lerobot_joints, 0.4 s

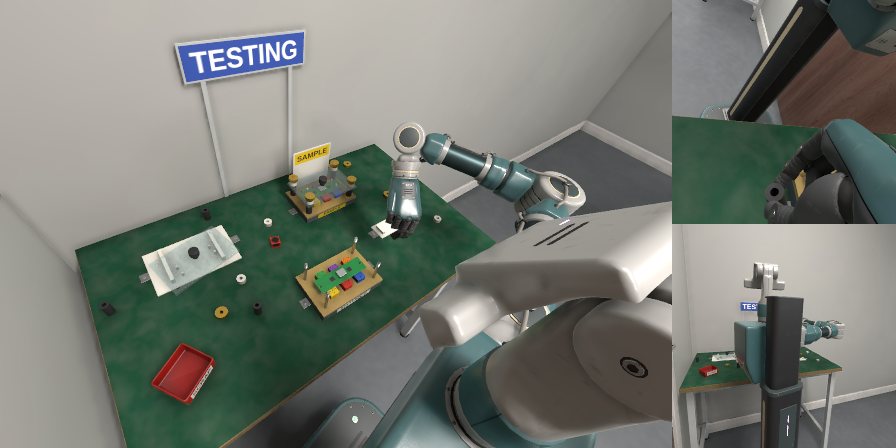R joints 96 87 -91 108 126 -109 -105, 315 -354 893, -2 -3 -100, -70 72 0, 4, tips 15 34 124, 16 61 125, 7 45 63, -10 42 56, -22 42 51. Torso joints 558. Base. Camera 146 170 1460, 39 -54 -75, -73 -68 12
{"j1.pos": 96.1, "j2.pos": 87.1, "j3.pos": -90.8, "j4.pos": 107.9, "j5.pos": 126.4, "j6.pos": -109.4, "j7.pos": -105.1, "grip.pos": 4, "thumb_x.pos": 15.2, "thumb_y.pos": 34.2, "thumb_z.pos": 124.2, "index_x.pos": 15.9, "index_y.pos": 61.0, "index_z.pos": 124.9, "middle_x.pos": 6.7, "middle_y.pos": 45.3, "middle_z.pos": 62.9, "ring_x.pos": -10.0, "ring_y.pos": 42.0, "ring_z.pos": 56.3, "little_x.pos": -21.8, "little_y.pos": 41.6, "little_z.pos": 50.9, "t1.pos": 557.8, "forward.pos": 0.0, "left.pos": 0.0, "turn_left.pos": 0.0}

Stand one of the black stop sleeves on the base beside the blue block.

{"j1.pos": 100.4, "j2.pos": 73.3, "j3.pos": -96.5, "j4.pos": 108.7, "j5.pos": 129.8, "j6.pos": -114.4, "j7.pos": -87.0, "grip.pos": 0, "thumb_x.pos": 16.3, "thumb_y.pos": 47.1, "thumb_z.pos": 120.2, "index_x.pos": 17.7, "index_y.pos": 49.1, "index_z.pos": 120.9, "middle_x.pos": 6.7, "middle_y.pos": 45.2, "middle_z.pos": 62.9, "ring_x.pos": -10.6, "ring_y.pos": 42.4, "ring_z.pos": 55.9, "little_x.pos": -21.6, "little_y.pos": 42.0, "little_z.pos": 50.5, "t1.pos": 556.5, "forward.pos": 0.1, "left.pos": 0.0, "turn_left.pos": 0.0}
